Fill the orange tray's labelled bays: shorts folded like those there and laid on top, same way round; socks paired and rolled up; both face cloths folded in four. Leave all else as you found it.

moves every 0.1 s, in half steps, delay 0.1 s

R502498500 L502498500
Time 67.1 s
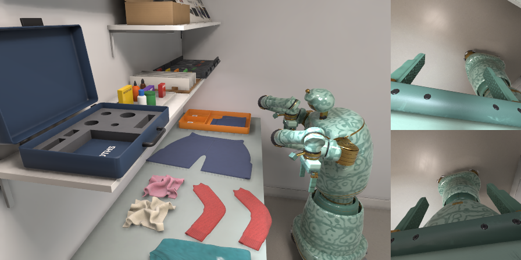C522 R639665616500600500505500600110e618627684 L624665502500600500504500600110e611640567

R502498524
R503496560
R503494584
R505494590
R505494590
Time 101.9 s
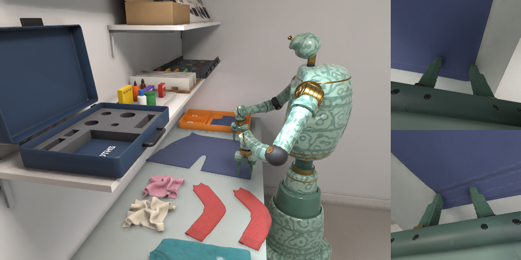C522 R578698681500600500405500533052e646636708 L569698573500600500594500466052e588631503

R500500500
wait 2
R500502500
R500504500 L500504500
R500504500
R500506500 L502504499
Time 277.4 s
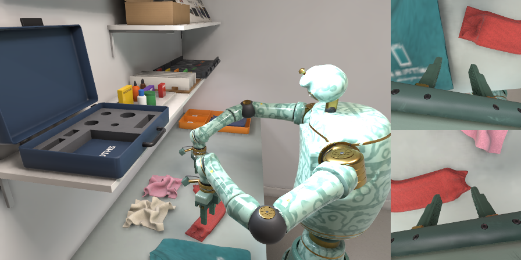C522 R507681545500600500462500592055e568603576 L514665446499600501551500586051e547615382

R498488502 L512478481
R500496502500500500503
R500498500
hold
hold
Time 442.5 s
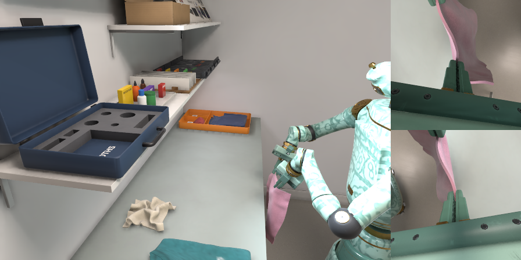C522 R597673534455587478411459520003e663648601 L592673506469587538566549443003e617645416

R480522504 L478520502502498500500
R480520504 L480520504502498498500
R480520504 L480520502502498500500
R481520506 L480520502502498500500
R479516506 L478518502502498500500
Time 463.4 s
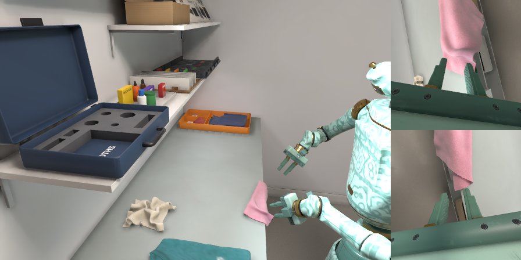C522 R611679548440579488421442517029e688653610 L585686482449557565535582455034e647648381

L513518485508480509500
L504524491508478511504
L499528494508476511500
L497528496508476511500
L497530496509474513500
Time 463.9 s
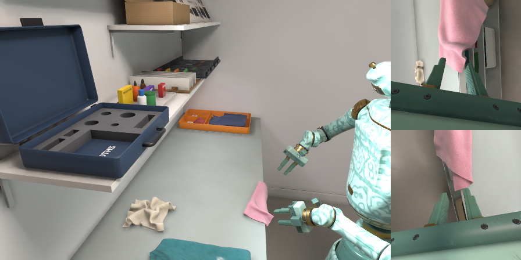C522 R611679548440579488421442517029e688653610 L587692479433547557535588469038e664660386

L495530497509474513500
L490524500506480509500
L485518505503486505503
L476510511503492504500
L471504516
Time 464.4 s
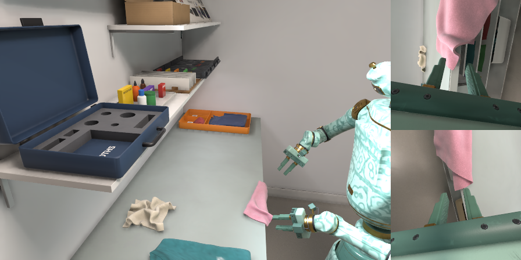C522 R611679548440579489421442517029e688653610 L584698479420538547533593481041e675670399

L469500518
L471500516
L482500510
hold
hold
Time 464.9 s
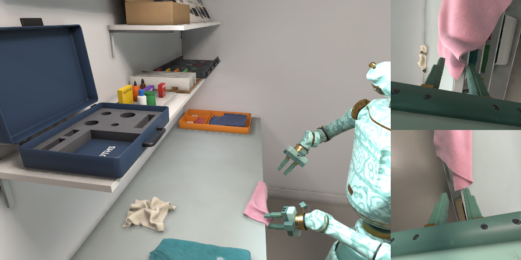C522 R611679548440579489421442517029e688653610 L577698483420537547532593482041e670671402

hold
L500496500498500500485
L498494500498502500469
L498492500
L498492500500500500495
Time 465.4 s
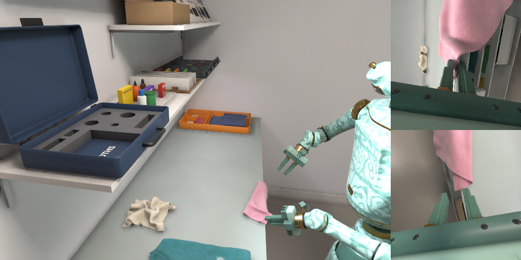C522 R611679548440579488421442517029e688653610 L577697483420537547532593480010e668671402

L498496500500500500495
L498500502
hold
hold
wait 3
L498488502497500495500
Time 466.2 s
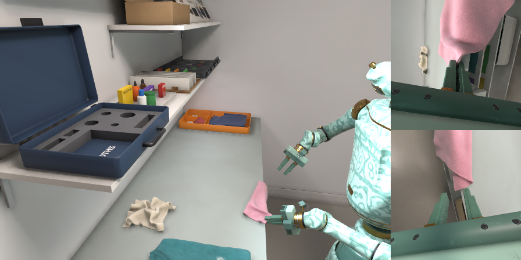C522 R611679548440579489421442517029e688653610 L577697483420538547532593480003e668671402

L495476505496500491500
L493472507494502489500
L495474507493504487500
L495474507493504487500
L495474507494502489500
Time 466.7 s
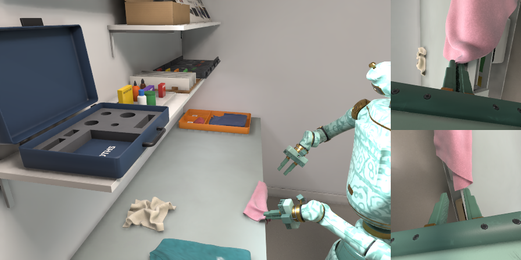C522 R611679548439579489421442517029e688653610 L576692484424546546539589476003e661668400

L493474507496500489500
L492474510497500486500
L490476512501498484500
L488476513502496481500
L488476513502496481500
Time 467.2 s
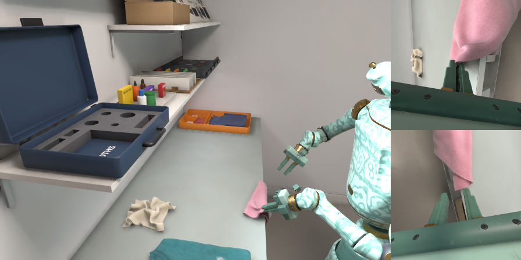C522 R611679548440579489421442517029e688653610 L574685487430556545549583474003e652666402

L489478515503496483500e471502528
L487478515505494483500
L487478515504494481500
L488476513502494481500
L488478513502496481500
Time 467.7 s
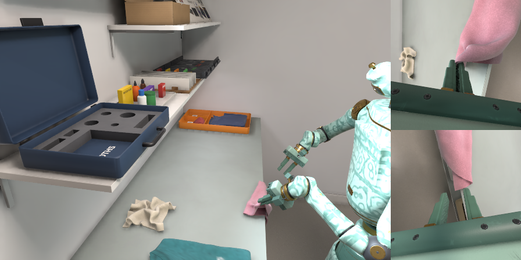C522 R611679548440579489421442517029e688653610 L570679491439567543565573479003e641665411

L489478515505496483500
L490480512505494483500
L493486507
hold
L502498500
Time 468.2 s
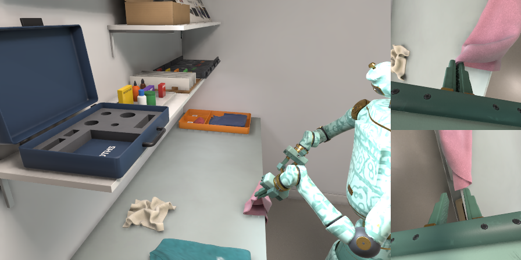C522 R611679548440579489421442517029e688653610 L567674494447573543575564484003e636663416

L502498500
hold
hold
R500502500500500502504 L498498500500500498500
R496508501502500508500 L488496502499500494500
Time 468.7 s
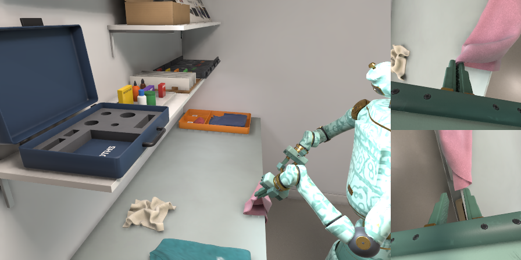C522 R611679548440579488421442517029e688653610 L567674494447573543575564484003e636663416

R494516501505500515504 L479494508498500492500
R492520502508500519500 L476492511498500490500
R494522501510500518503 L476492511498500488500
R492520502510500518500 L475492509498500488500
R494520499508500521503 L475492509498500490500
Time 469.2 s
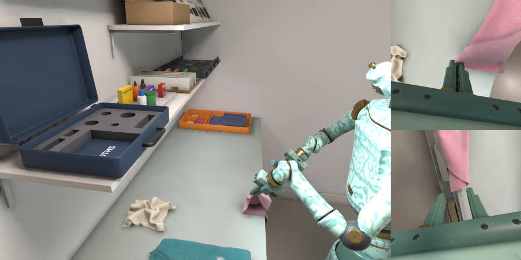C522 R609684549429570493430430512040e694656608 L561673496453578541580557483003e628659422

R494520501508500521500 L475490509498500490500
R492520502508498519503 L475492509498500488500
R492520502508500519500 L473492509498500488500
R494522501508500519504 L473494509498500490500
R494520501508500519500 L475500509
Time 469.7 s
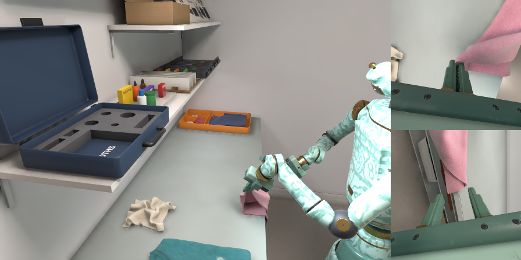C522 R607690549419558497442419507046e698659606 L555671498461583540585549481003e622654427

R494520501508500519500 L477510507
R492520502505500517500 L476516505500500500500
R492522500503502516506 L476516505
R490522500501502516500 L476518505
R490522502501502516503 L476518505
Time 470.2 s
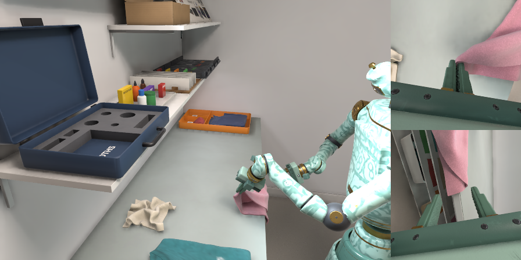C522 R605696549410543501457410502056e702663602 L548675501463584539587546481003e619651432

R492522502501504514500 L477516507
R492522502500504512500 L476516505
R488518500500502510500 L476518505
R484514499500500508500 L479518506
R478508500 L483520505
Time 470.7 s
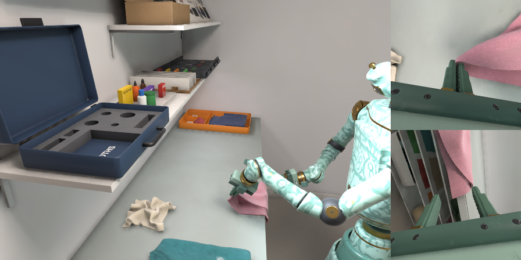C522 R601702550405532503468405502059e702666597 L541680502464584539587546481003e617648437

R474502501 L486524501
R472500502e475500497 L488526502
R472500502e475498497 L490528502
R472500502e476500495 L490528502
R474498501e480502494 L490526500
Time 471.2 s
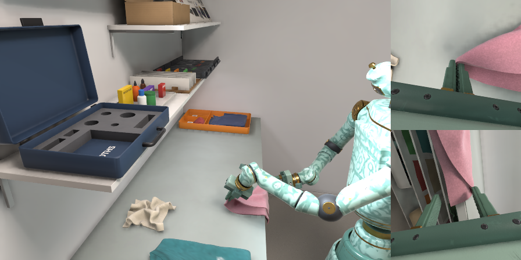C522 R595703550405531503469405502059e698666596 L538686503463584539586546481003e617648439

R486500501e487502496 L494516501
R496500501e496500499
hold
hold
hold
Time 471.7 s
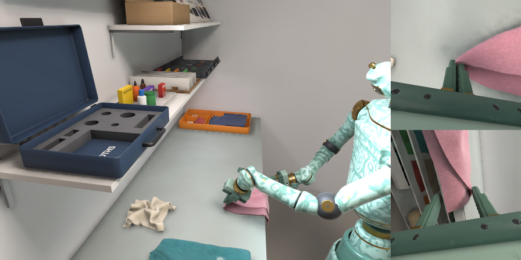C522 R591703550405531503469405502059e695666595 L536690504463584539586547481003e616647441

hold
hold
R502500500
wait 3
R502496500500502502494
R502490500500502502487
R504488499
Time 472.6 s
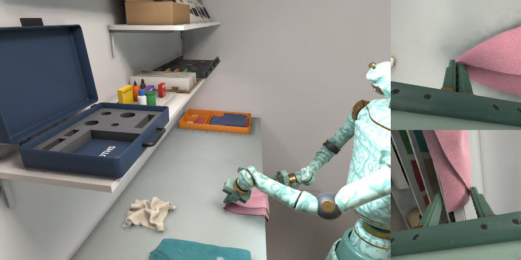C522 R591703550405531504470405502045e695667595 L536690503463584539586547481003e616648441

R504488499502500500488
R504490499
R504490501500500500490
R506490501500500500490
R508490498500500500487 L500498500502500500518
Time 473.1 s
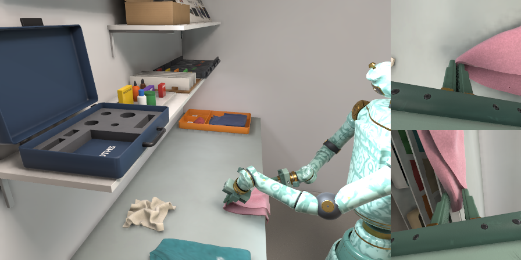C522 R593700550405531504469405501024e696666596 L536690503463584539586547481003e616648441

R508492498 L498498500
R506496499500500502494 L496496499500500500521
R504498501500500502494 L499482494
L506468489500500502506
R504498499 L509460484
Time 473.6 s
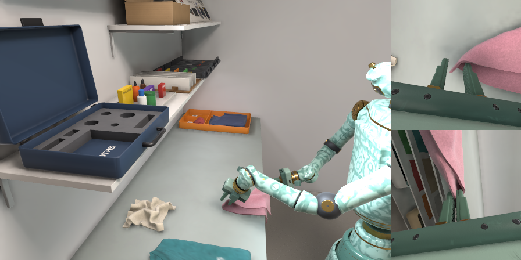C522 R594699550405530504470405501005e697666597 L536686502463584540586547481035e616647439

L509460482500500500506
R500500500500500500490 L511462485500500500500
R500500500 L518468486498500502500
L529480490498500509500
L538492494496500513504
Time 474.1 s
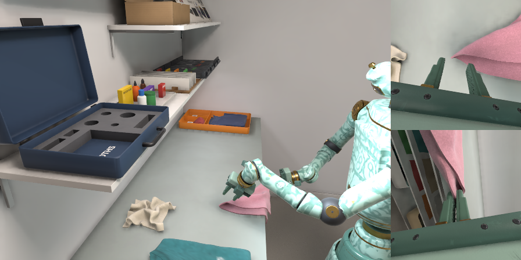C522 R594699550405530504470405501004e697666597 L540678498460583539585550481041e618649433

L540496496495502515500e532534477
L540494496495502515500
L542494496497500515500
L542496496497500515504
L542496496495500515500
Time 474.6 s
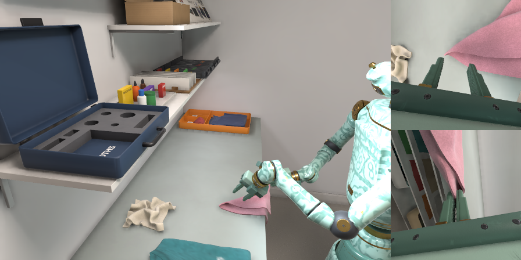C522 R594699550405530504470405501004e697666597 L550676497449578537577560479049e624656427

L542494498495500515500
L542494496495500515500
L540496496495500515505
L540496496495500515500
L540494496495502515500
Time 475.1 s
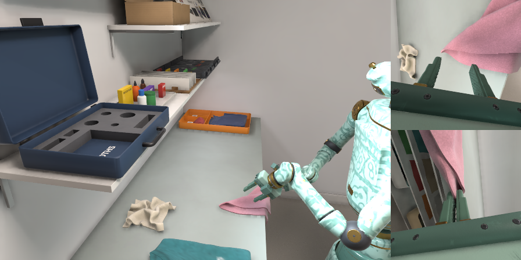C522 R594699550405530504470405501004e697666597 L562675496437570533567571476054e634663421

L542494498497502515500
L542496498497500515503
L540504496498498513500
L536514497500500512500
L534520497504500511500
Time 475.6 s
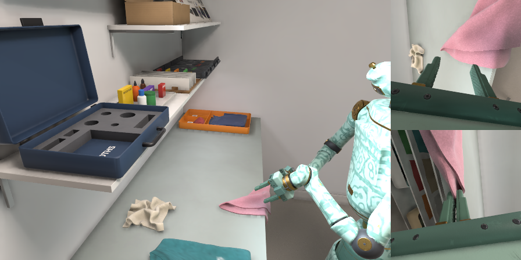C522 R594699550405530504470405501004e697666597 L572675495429563532558578475057e640666417

L534522497504500511500
L534524495504498509500
L536524497504498509500
L536524497504500509500
L536522497504500511503
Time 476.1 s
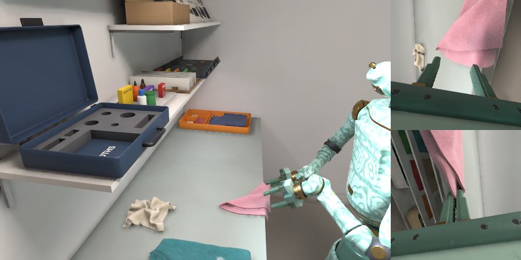C522 R594699550405530504470405501004e697666597 L581681494424555534550584478057e650670411

L534522497504498511500
L534524497504498509500
L534524495504500509500
L534522495504500509500
L522512498504500507500
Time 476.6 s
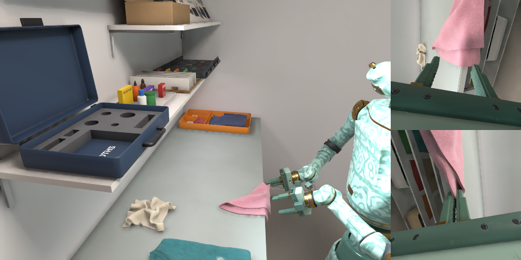C522 R594699550405530504470405501004e697666597 L591688493419546536542589482060e660671406

hold
hold
L500500500
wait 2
L496512501500498502503
L490522502501498506506
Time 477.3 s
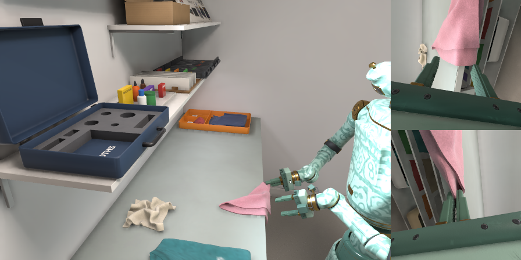C522 R594699550405530504470405501004e697666597 L592689493418543536540590483060e663671405

L490526502504498507500
L490526502504498507503
L490526502501498506500
L490526502501500506500
L492526502504500507500
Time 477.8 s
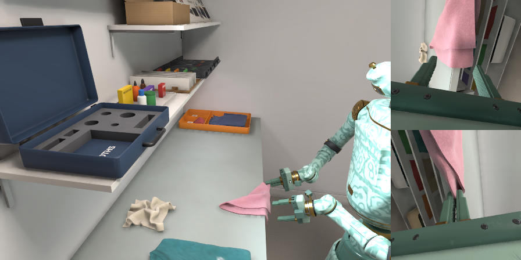C522 R594699550405530504470405501004e697666597 L590695494415538536535593485069e665672407

L490526502504498507505
L490524502503498505500
L488522502501498506500
L483514505
L476506511
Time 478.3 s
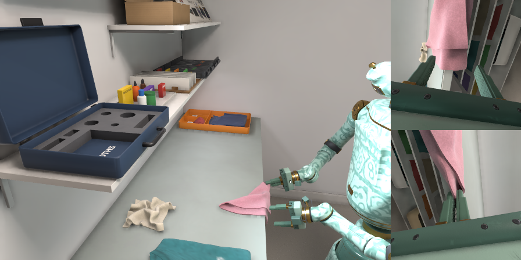C522 R594699550405530504470405501004e697666597 L586703495412531535529595488074e665674411

L474502511e474500511
L473500509
L473502509
L472500512
L474502511
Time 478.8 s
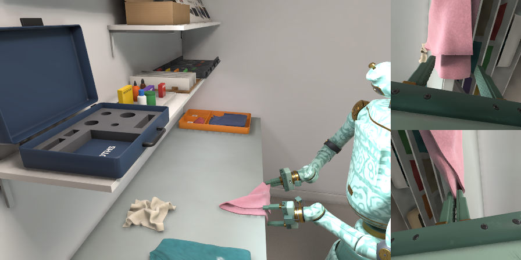C522 R594699550405530504470405501004e697666597 L580703497412531535529595488074e660674414

L475502509
L485500505
hold
hold
L508496498500500500495
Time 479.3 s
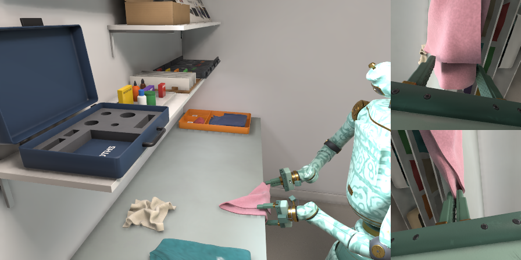C522 R594699550405530504470405501004e697666597 L575704499412531536529595488074e657674417

L511492496502500502489
L515492495
L515492495500502500490
L513492495
L513494495500500500490
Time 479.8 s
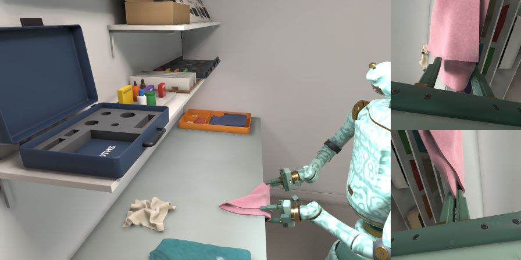C522 R594699550405530504470405501004e697666597 L577702499412531536529595489053e659674415

L515494495500500502490
L515494495500500500490
L513492495500500500500
L513492493500500500490
L511490494500500500490
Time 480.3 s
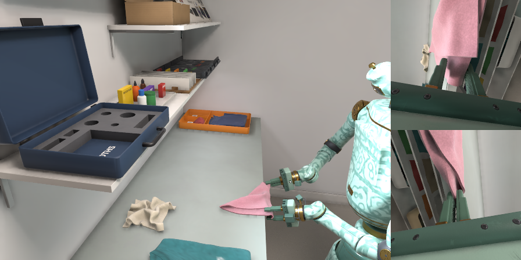C522 R594699550405530504470405501004e697666597 L581701497412531536529595489033e661674412

L509490496500500500492
L506492499
hold
hold
hold
L502498500500500500503
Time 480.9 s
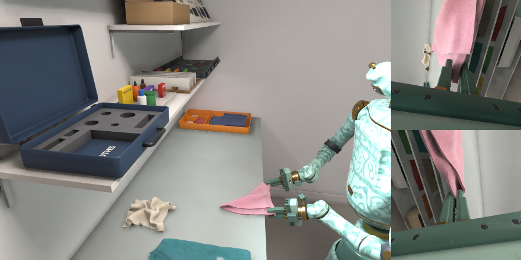C522 R594699550405530504470405501004e697666597 L583699496412531536529595489015e662673411

L504496499
L505496497
L505496497500500500497
L505496497
L508496498
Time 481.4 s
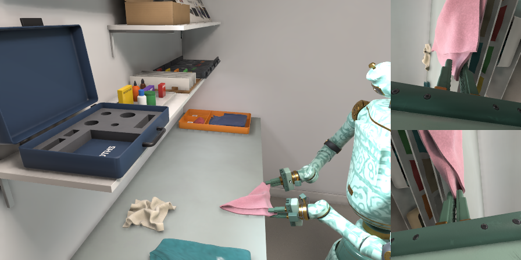C522 R594699550405530504470405501004e697666597 L584698496412531536529595488015e663673410

L508498498
L506498499500500502494
L505498497
L505500497
hold
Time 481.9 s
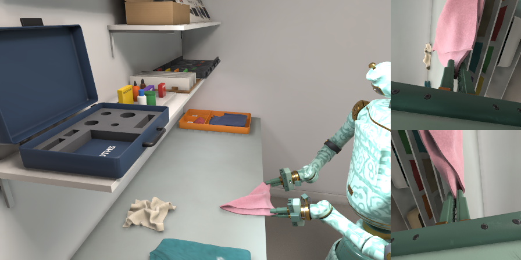C522 R594699550405530504470405501004e697666597 L586698495412530537528595489008e664673409

L502500500
hold
hold
L502500500498500498495
L504502499
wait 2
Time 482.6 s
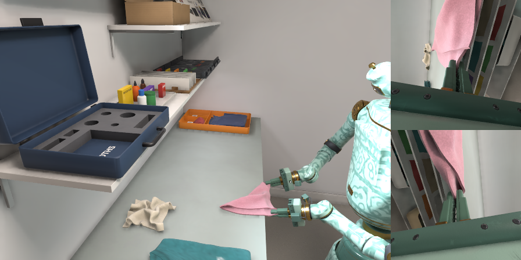C522 R594699550405530504470405501004e697666597 L586698495412531536529595488003e665673409

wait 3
R498498500500500498512
hold
hold
R504500499500500500497
R506500499
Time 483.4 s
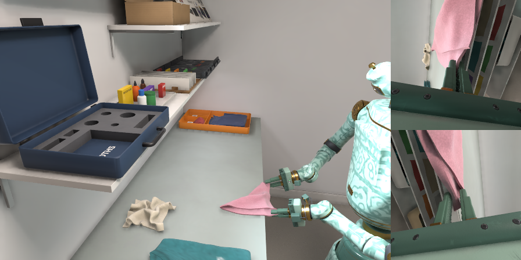C522 R594699550405531504469405502016e697666597 L586698495412531536529595488003e665673409

R506500501500500500497
R506500501
R508500498500500500497
R508498498
R506498501500500500503
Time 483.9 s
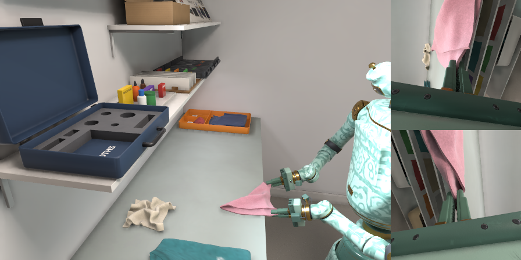C522 R596699550405531504469405502006e698666597 L586698495412531536529595488003e665673409

hold
hold
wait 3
R502500500500500502495
R504502499
hold
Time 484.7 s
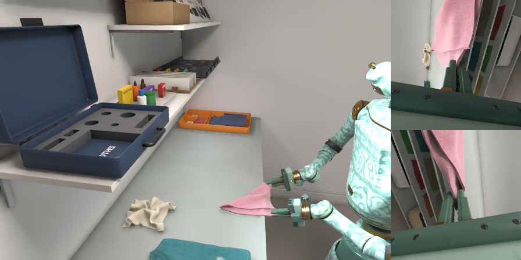C522 R596699550405531504469405501004e699666597 L586698495412531536529595488003e665673409

hold
hold
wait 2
Le480492494
Le452482485
Le435474482
